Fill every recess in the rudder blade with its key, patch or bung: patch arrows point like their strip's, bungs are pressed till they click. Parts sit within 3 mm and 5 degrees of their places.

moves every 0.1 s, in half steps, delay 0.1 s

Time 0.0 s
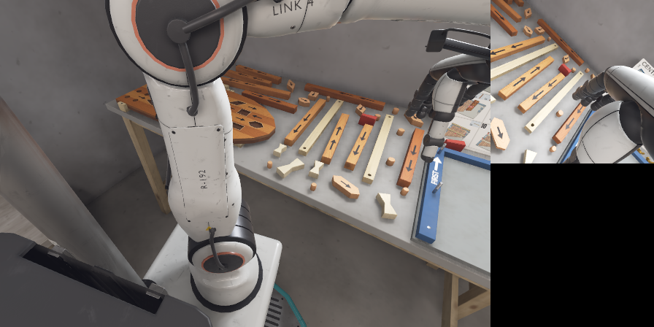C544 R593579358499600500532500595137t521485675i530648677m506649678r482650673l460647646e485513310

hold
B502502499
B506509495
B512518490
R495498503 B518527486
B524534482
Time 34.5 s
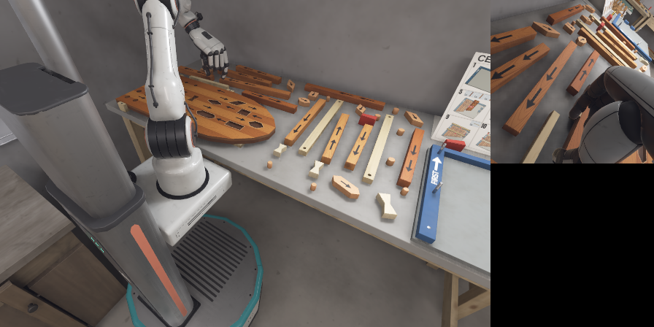C544 R465618526499600499590501456036t521527677i522606678m509561605r486557594l470555585e442529436

R610496506502494499500
R610498506503494498500
R610496506502494496500
R608496507501494497500
R608496507501494497500
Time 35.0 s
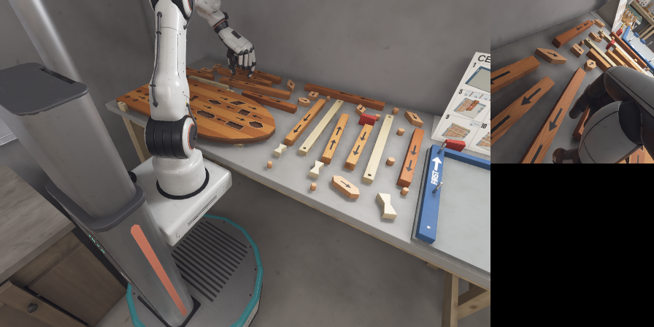C544 R495618528499600499592501461036t521527677i522606678m509561605r486557594l470555585e452529436

R610498506503494498500
R610498506503494498500
R611496507
R608498507501496497500
R608502507501494497500
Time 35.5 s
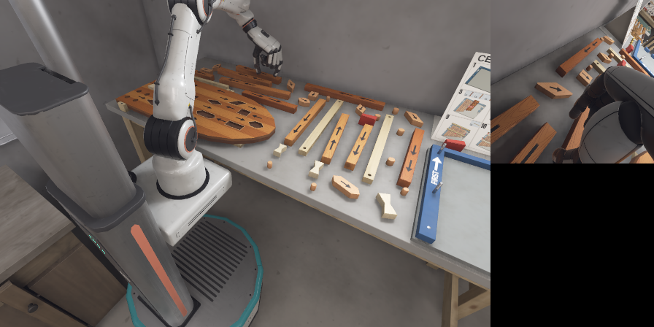C544 R522618529499600499594501465036t521527677i522606678m509561605r486557594l470555585e463534439

R605506506502494496500
R588516506503496498500
R567526506503496498500
R540524502
R516514499
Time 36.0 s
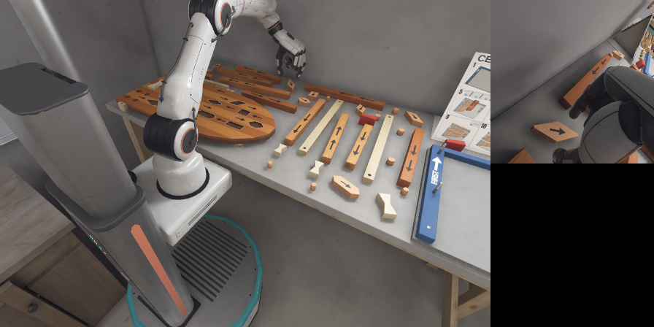C544 R551622531499600499595501470036t521527677i522606678m509561605r486557594l470555585e474542444

R503504501
hold
hold
hold
hold
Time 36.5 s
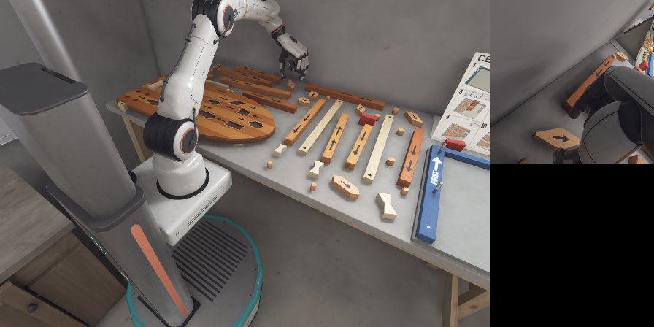C544 R553624531500600500595500470036t521527677i522606678m509561605r486557594l470555585e475542444

hold
R499498498
R496498498
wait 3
R501508497t500506500i500494500
R501518497
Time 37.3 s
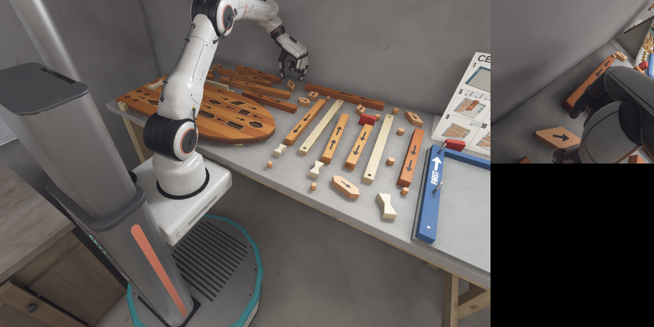C544 R553624531500600500596500470036t521527677i522606678m509561605r486557594l470555585e475542444

R499528496t500506500i500494500
R501528497t500505500i500494500
R501524497t500504500i500494500
R499516498t500505500i500493500
R499506498t500505500i500493500
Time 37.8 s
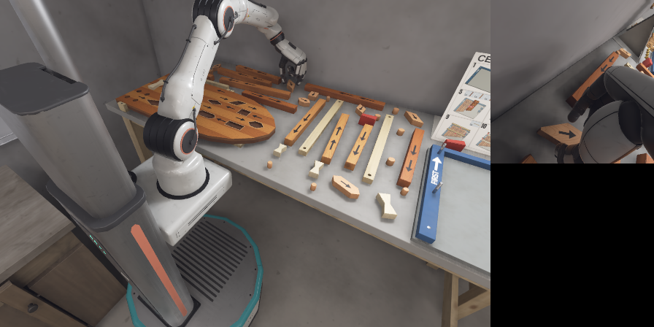C544 R553630531500600500596500470024t522535677i522598679m509561605r486557594l470555585e475543445

Rt500505500i500493500
Rt500503499i500495498
Rt501508498i501490497m500501497r500500497l500501497
Rt501514496i502486496m500500495r500500496l501501496
Rt501515496r500500496
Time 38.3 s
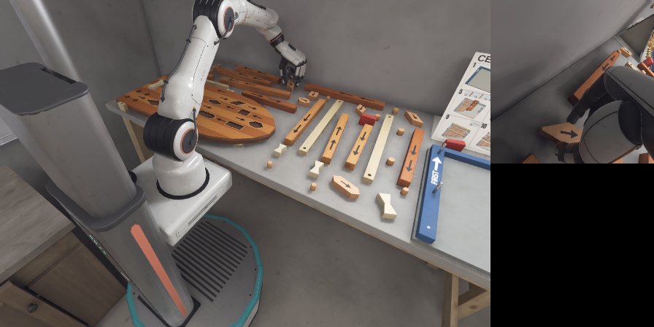C544 R553632531500600500595500470018t522538677i522592678m509562604r486557593l470555584e475543445

Rt501515496i502486496m500500495r500500496l501501496
R501488497m500500496r500500496
R501476497m500500496r500501496l501501497
R498452497500498500500m500500496r500501496l500501497
R491436494i501486496m500500496r500501496l500501497
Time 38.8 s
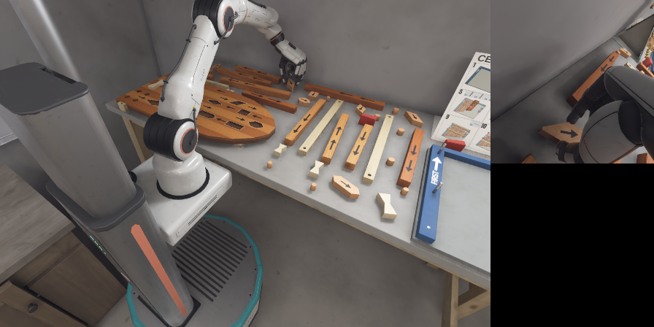C544 R553630531500600500595500470017t522539676i522592678m509562597r486558587l470557578e475543445

R469434487500494500500m500500496r500501496l500501497
R445448479500490500500m500501496r500501496l500501497
R421470472500486500500
R404488466498484501500m500502498r499502498
R397498461498484501500
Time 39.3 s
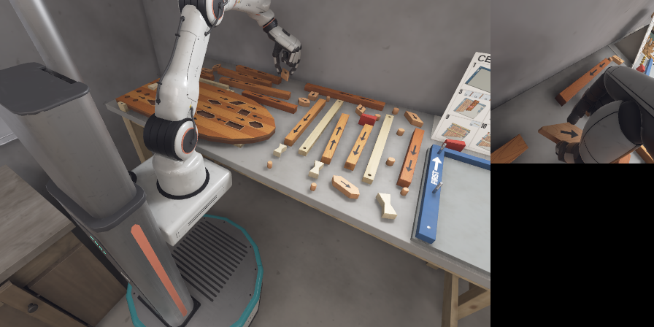C544 R541616528500600500598500478018t522539676i521592678m509563590r486559581l469559573e468532435

R397500461498482501500
R397498461498482501500
R397498461498482501500
R397498461499482503500
R397500461499482503500
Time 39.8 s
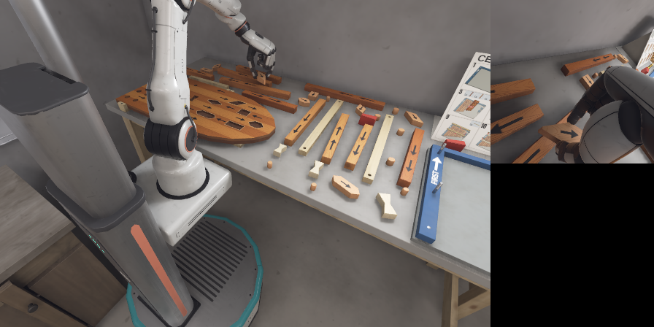C544 R513616518501600500600499495018t522539676i521592678m509564589r485560580l469559573e455520418

R395498462499482503500
R395498462498482504500
R395498462498482504500
R397498461499482503500
R398498463498482501500
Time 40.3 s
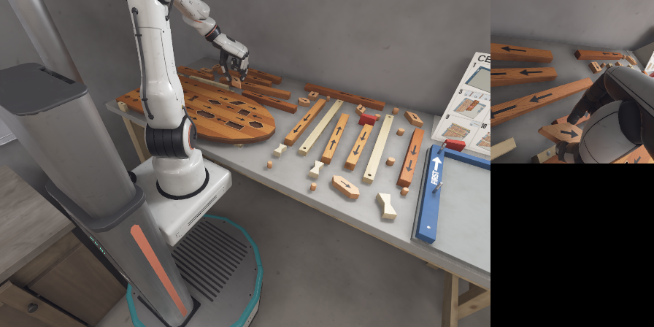C544 R484616508501600500599499512018t522539676i521592678m509564589r485560580l469559573e447515402

R398500463497482502500
R398500463498482504500
R398498463498482504500
R396498464498480504500
R397498466498480504500
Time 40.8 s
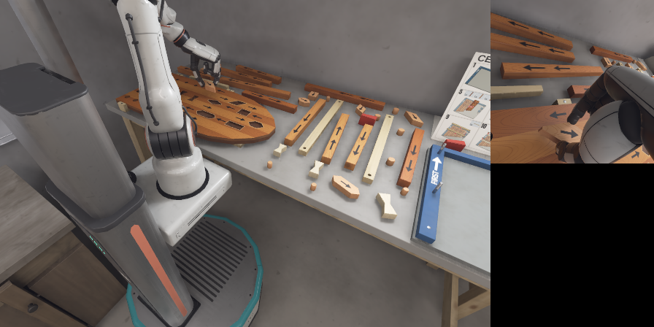C544 R458616499502600501596498528018t522539676i521592678m509564589r485560580l469559573e445513389

R398498463498482504500
R395500462498482504500
R396500464498482504500t500514497r500501499
R396498464498480504500
R396498464498480504500
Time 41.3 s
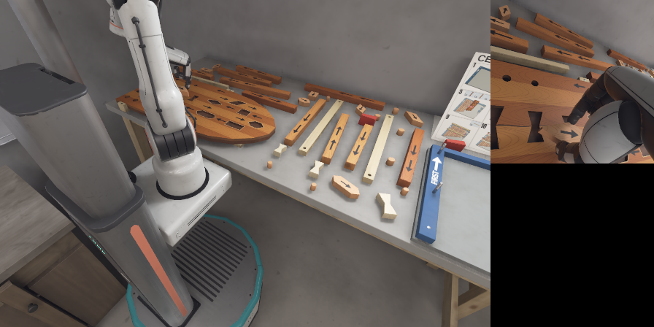C544 R429616489502600501590498544018t522539676i521592678m509564589r485560580l469559573e446513385

R400502466498482504500
R413510472498486504500
R434518477498488504500
R462518487
R485512496
